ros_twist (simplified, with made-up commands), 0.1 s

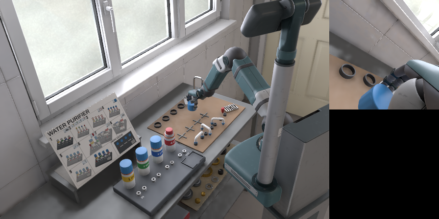R 737 -65 97, 21 -3 -98, 97 -11 21, 49, tips 15 15 125, 22 79 125, 4 78 125. Base. Camera -571 822 1166, 72 -39 -57, -51 -86 -6

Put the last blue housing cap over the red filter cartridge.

twist: {linear: {x: -0.124, y: 0.177, z: 0.080}, angular: {x: 0.03, y: 0.01, z: 0.24}}
gripper: {position: 0.034}
thumb: {thumb_x: 0.000, thumb_y: 0.000, thumb_z: 0.000}
index: {index_x: 0.000, index_y: 0.000, index_z: 0.000}
middle: {middle_x: 0.000, middle_y: 0.000, middle_z: 0.000}
cmd_vel: {linear: {x: 0.000, y: 0.000}, angular: {z: 0.00}}
